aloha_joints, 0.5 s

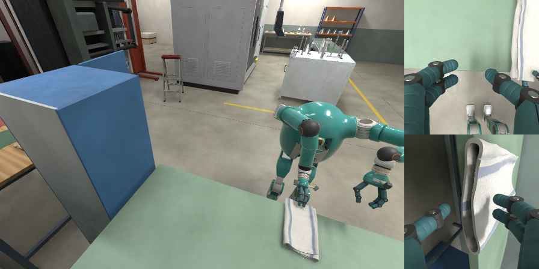R joints 136 10 -143 118 -148 76 -11, 521 -44 804, 87 -1 -49, 49 0 87, 58, tips 0 -38 145, 12 37 146, -12 37 146. L joints 113 75 -76 117 -99 76 -20, 544 182 984, 43 -6 -90, -1 -100 6, 36, tips 0 27 145, 12 -26 147, -12 -26 147. Torso joints 413. Base. Camera 1303 -335 1706, -76 -30 -57, -38 93 2
[1.972, 1.314, -1.319, 2.035, -1.721, 1.329, -0.350, 0.29, 0.000, 0.027, 0.145, 0.012, -0.026, 0.147, -0.012, -0.026, 0.147, 2.370, 0.172, -2.492, 2.056, -2.578, 1.324, -0.198, 0.46, 0.000, -0.038, 0.145, 0.012, 0.037, 0.146, -0.012, 0.037, 0.146, 0.413, 0.000, 0.000, 0.000]

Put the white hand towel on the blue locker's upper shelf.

[1.975, 1.317, -1.317, 2.037, -1.719, 1.331, -0.350, 0.28, 0.000, 0.027, 0.145, 0.012, -0.026, 0.147, -0.012, -0.026, 0.147, 2.336, 0.247, -2.466, 1.996, -2.614, 1.291, -0.293, 0.46, 0.000, -0.038, 0.145, 0.012, 0.037, 0.146, -0.012, 0.037, 0.146, 0.412, 0.000, 0.000, 0.000]
